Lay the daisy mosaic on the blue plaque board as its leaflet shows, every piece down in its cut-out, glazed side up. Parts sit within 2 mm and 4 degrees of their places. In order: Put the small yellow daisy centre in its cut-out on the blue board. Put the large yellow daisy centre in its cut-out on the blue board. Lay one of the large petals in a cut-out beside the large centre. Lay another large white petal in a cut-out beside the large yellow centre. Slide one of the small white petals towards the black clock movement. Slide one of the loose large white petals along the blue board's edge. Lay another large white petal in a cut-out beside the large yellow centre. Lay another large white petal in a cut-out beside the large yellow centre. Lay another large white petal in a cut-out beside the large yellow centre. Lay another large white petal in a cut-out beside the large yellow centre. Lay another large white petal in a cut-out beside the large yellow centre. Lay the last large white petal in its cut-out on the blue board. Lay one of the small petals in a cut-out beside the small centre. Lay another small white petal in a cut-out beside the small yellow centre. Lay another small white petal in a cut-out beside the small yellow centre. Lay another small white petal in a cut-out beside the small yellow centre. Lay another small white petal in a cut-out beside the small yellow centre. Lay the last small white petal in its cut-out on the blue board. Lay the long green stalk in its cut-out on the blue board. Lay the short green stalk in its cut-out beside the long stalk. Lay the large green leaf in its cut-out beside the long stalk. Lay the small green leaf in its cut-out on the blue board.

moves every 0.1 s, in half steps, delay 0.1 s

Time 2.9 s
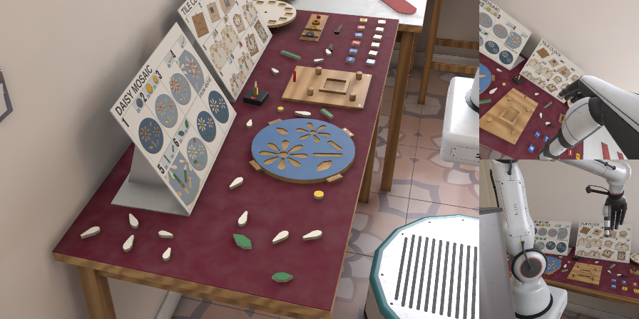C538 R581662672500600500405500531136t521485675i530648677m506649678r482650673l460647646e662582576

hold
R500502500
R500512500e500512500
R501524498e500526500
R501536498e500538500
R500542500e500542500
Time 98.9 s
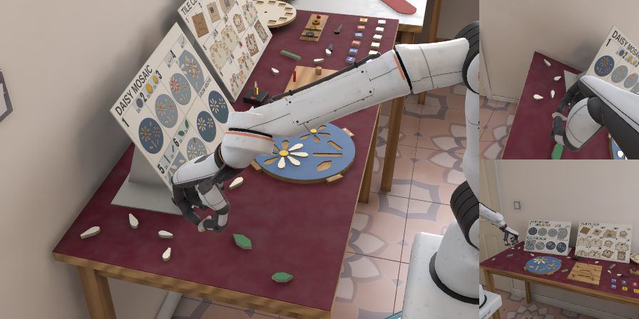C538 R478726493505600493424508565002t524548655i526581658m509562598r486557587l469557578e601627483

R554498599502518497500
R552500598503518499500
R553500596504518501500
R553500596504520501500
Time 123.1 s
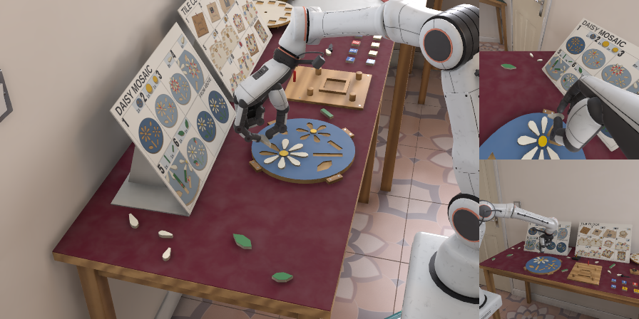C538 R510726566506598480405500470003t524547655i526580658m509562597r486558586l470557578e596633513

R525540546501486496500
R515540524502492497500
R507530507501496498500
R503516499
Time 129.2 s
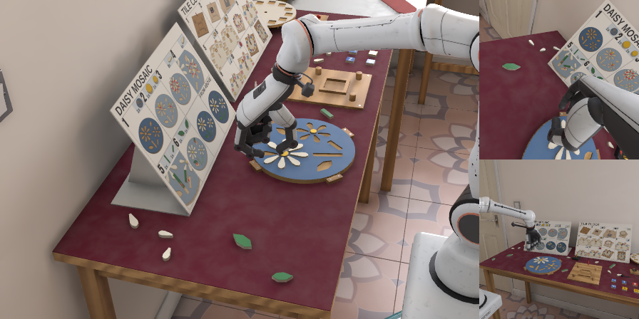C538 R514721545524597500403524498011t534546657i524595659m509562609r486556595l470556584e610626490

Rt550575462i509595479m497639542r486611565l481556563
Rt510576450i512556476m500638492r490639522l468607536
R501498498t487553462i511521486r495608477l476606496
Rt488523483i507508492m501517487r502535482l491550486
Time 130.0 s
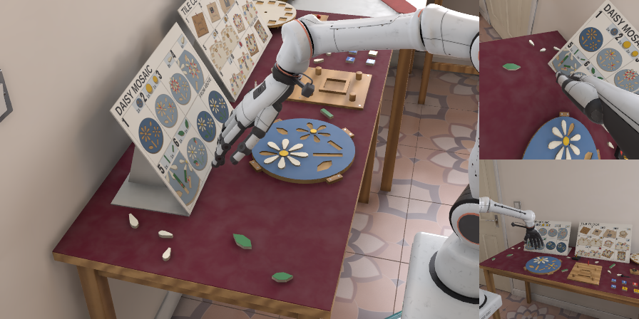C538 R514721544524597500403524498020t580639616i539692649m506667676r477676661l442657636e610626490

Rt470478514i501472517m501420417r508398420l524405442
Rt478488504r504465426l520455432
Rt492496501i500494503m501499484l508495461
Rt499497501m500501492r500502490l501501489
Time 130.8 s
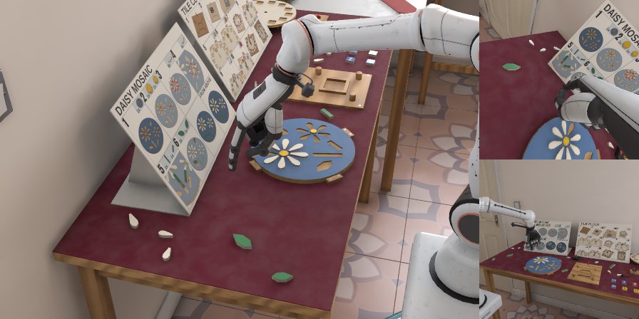C538 R514721544524597500403524498000t547611634i534667668m508557591r486553583l469553577e610626490

Ri502511493
Ri501511492
Ri501510492
Ri501509492
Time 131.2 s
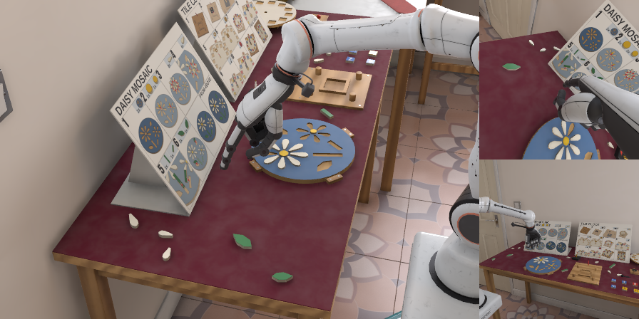C538 R514721544524597500403524498000t547610634i536682659m508557591r486553583l469553577e610626490

Ri501511490
Ri501512489
Ri501512488
Ri501511489
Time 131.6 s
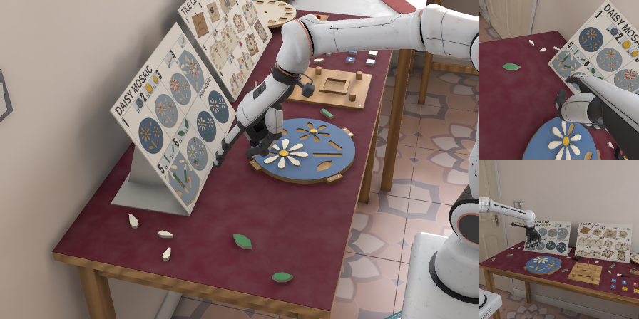C538 R514721544524597500403524498000t547610634i537695647m508557591r486553583l469553577e610626490

Ri501507493
R503498499
R514498497500502500500
R529500493500506500500
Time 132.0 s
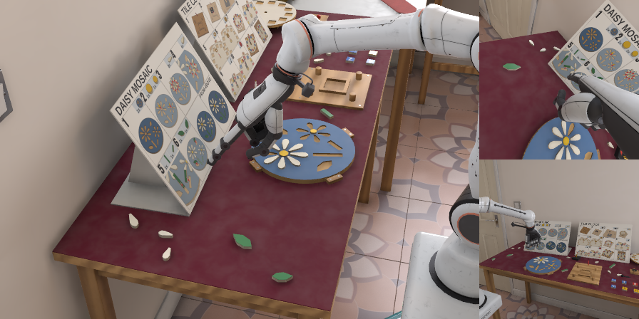C538 R514721544524597500403524498000t547610634i538704638m508557591r486553583l469553577e610626490

R550500483500510500500
R559498473500514500500
R535498449500520500500
R499498427499524497500
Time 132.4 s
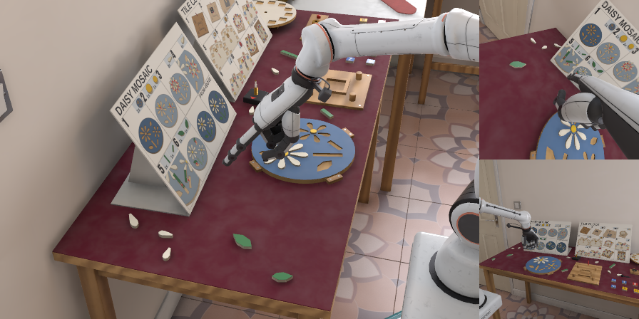C538 R524721540524597498403524507000t547610634i538704638m508557591r486553583l469553577e619625483

R463500419499524497500
R439498423500520500500
R430500424500518500500
R430498424499520502500
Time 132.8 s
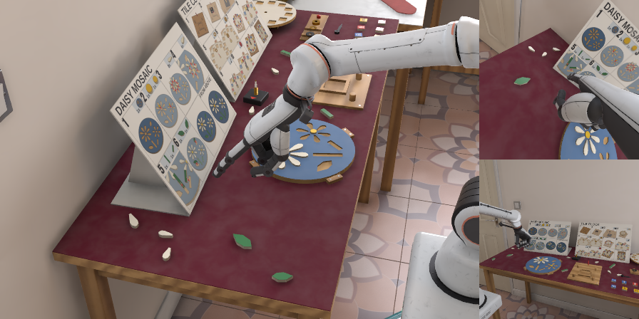C538 R515721522524597494406525523000t547610634i538704638m508557591r486553583l469553577e624626481

R430500424499520502500
R430498424499518502500
R430500424499518502500
R432498425499520502500
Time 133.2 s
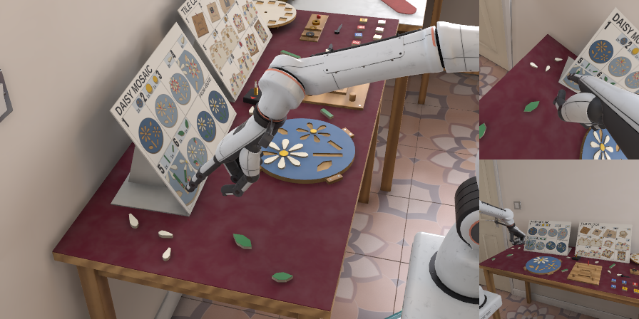C538 R500721506524597491411525537000t547610634i538704638m508557591r486553583l469553577e616625484

R429500426498520503500
R428500432498520503500
R421498449499520502500
R412500472499520502500
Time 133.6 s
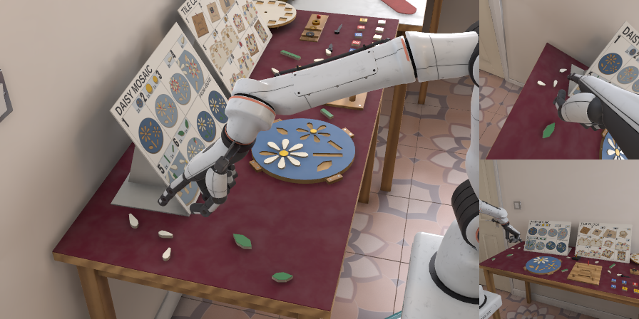C538 R482721489521597487418525552000t547610634i538704638m508557591r486553583l469553577e599627484

R415512498499518502500
R425524515499516502500
R453536516499510502500
R478542512499504504500
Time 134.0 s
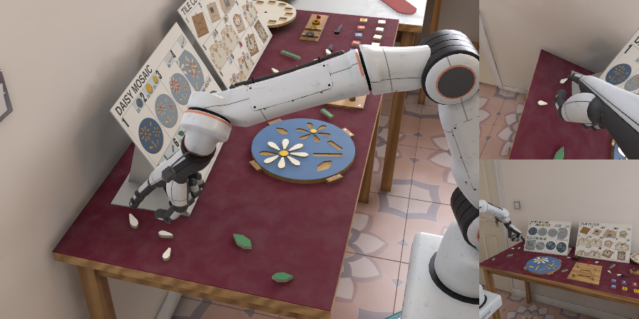C538 R467725489521597485425526561000t547610634i538704638m508557591r486553583l469553577e585632484

R494534506
R501522503
R503510502
hold
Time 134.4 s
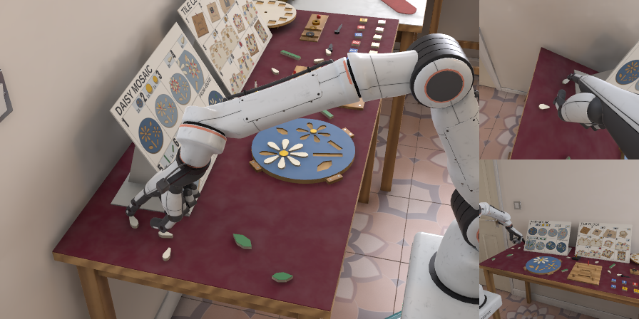C538 R465732490519597484425525561000t547610634i538704638m508557591r486553583l469553577e581634484

hold
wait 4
R503498502
hold
hold
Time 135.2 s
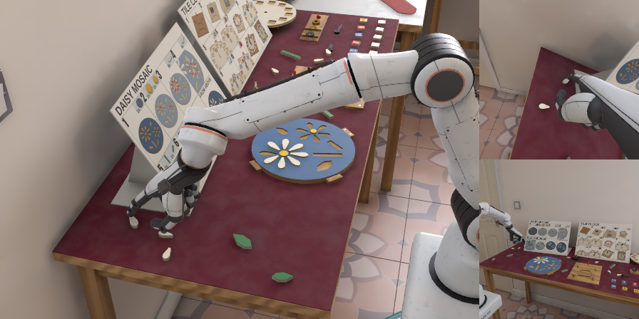C538 R465732490519597484425524561000t547610634i538704638m508557591r486553583l469553577e581633484

R502496501
hold
R502498501
R504508501
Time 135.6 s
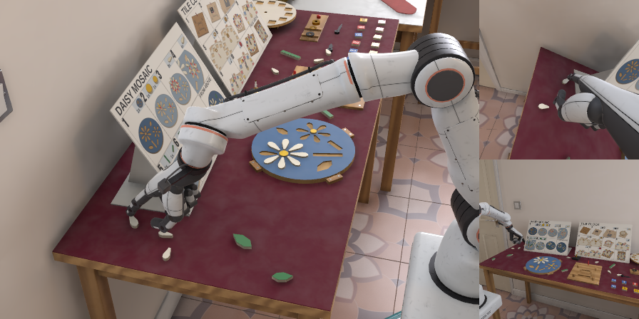C538 R465732490519597484425524561000t547610634i538704638m508557591r486553583l469553577e581633484

R504516501
R503518499
R502514501
R503510502
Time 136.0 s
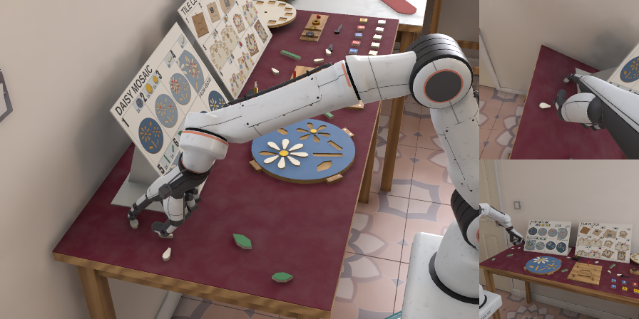C538 R465735490519597484425524561000t547610634i538704638m508557591r486553583l469553577e580634484

R503504499
R505502489i500500499
R507502478i500502497
R511500469i501502497
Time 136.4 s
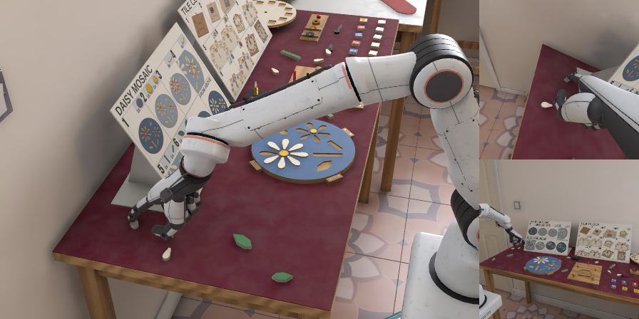C538 R465737489518597485425524561000t547610634i538705636m508557591r486553583l469553577e580634484

R513498463i501499500
R511498462i500496504
R510498463i500493508
R510498468i500494508
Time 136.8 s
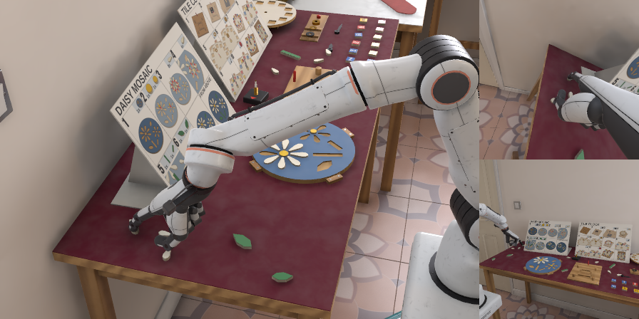C538 R467737481518597485425524561000t547610634i538704636m508557591r486553583l469553577e582633482

R508498474
R507492486i499496506
R503482495i498500501
R502464501i499503496
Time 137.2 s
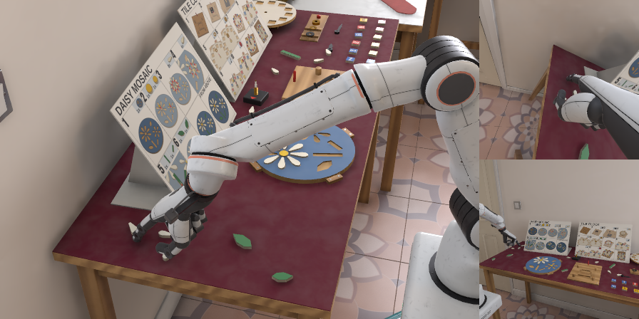C538 R469736476518597485425524561000t547610634i538699643m508557591r486553583l469553577e583633480

R501452503i500505494
R503458502i501505494
R503474502
R502488501i501505494
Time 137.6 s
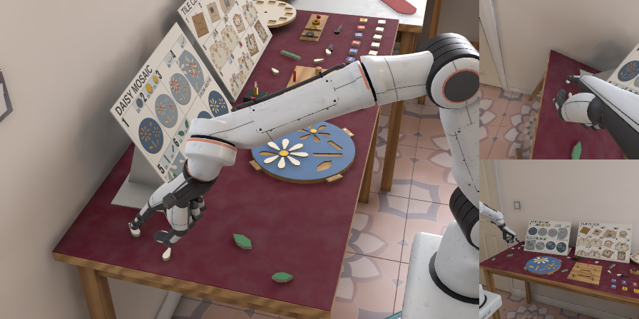C538 R469728476518597484425524561000t547610634i537703639m508557591r486553583l469553577e585632481

Ri501505494
hold
Ri500501498
Ri500498502
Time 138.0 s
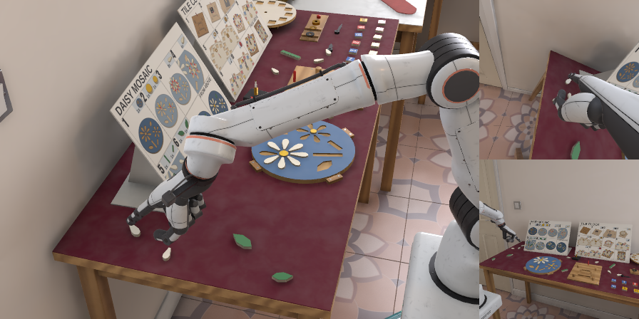C538 R469727476519597484425524561001t547610634i538708633m508557591r486553583l469553577e585632481

Ri500497503
Rt500500501i500497504
Rt500491511i497491510m500500501
Rt496458536i491476524m500501505r499501502l500501501
Rt487418544i487462530m501501508r500501505l501501502
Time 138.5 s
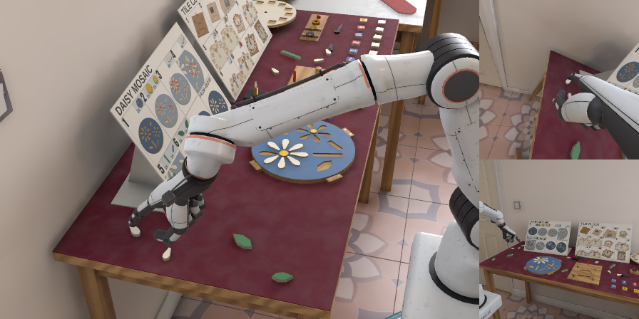C538 R469727476519597484425524561000t547609637i538703639m508557591r486553583l469553577e585632481

Rt482396530i487454529m501504511r500503509l501501504
Rt481421509m501504510
Rt486451495i497482508l501500502
Rt492478495r500501502l500501502
